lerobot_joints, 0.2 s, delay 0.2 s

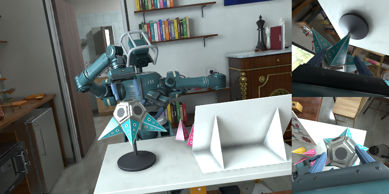R joints 111 17 -74 66 -90 95 26, 576 -56 316, 38 19 -91, 44 -90 0, 88. L joints 96 43 -84 118 -113 47 -118, 496 14 195, 56 -62 -55, 54 77 -34, 88. Torso joints 271. Base. Camera 1589 21 512, -98 0 -21, 2 99 -12
{"right_j1.pos": 111.4, "right_j2.pos": 16.6, "right_j3.pos": -74.2, "right_j4.pos": 65.9, "right_j5.pos": -90.4, "right_j6.pos": 95.5, "right_j7.pos": 25.8, "right_grip.pos": 80, "left_j1.pos": 96.2, "left_j2.pos": 43.3, "left_j3.pos": -84.5, "left_j4.pos": 118.3, "left_j5.pos": -112.8, "left_j6.pos": 47.5, "left_j7.pos": -117.9, "left_grip.pos": 80, "t1.pos": 270.9, "forward.pos": 0.0, "left.pos": 0.0, "turn_left.pos": 0.0}

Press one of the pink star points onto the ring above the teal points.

{"right_j1.pos": 111.5, "right_j2.pos": 15.3, "right_j3.pos": -71.9, "right_j4.pos": 68.7, "right_j5.pos": -87.5, "right_j6.pos": 95.7, "right_j7.pos": 24.3, "right_grip.pos": 80, "left_j1.pos": 100.8, "left_j2.pos": 61.0, "left_j3.pos": -82.9, "left_j4.pos": 127.8, "left_j5.pos": -102.3, "left_j6.pos": 53.0, "left_j7.pos": -121.8, "left_grip.pos": 80, "t1.pos": 271.9, "forward.pos": -0.1, "left.pos": 0.1, "turn_left.pos": 0.0}
